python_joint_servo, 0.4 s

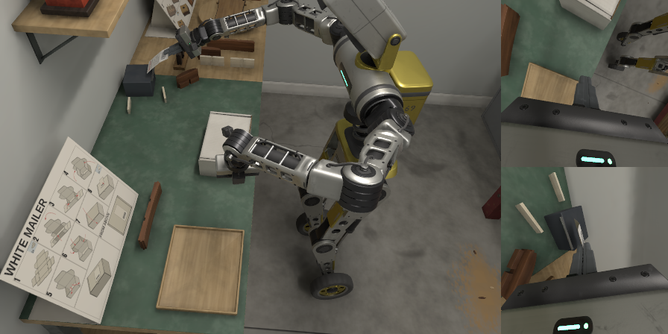R joints 67 63 -75 76 48 -24 -52, 658 -448 168, 88 -4 -47, 47 -3 88, 0. L joints 118 54 -120 100 117 -71 -52, 452 224 204, 0 -26 -97, -100 0 0, 0. Torso joints 471. Base. Camera 519 899 1082, -10 -63 -77, -99 11 4
right.servo_j([1.172, 1.102, -1.314, 1.325, 0.844, -0.426, -0.906])
right.gripper.move(0.000)
left.servo_j([2.059, 0.934, -2.089, 1.747, 2.038, -1.242, -0.901])
left.gripper.move(0.000)
torso.move(0.471)
base.move(0.000, 0.000, 0.000)

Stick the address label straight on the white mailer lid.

right.servo_j([1.168, 1.135, -1.281, 1.440, 0.777, -0.538, -0.810])
left.servo_j([2.060, 0.937, -2.090, 1.750, 2.037, -1.242, -0.901])
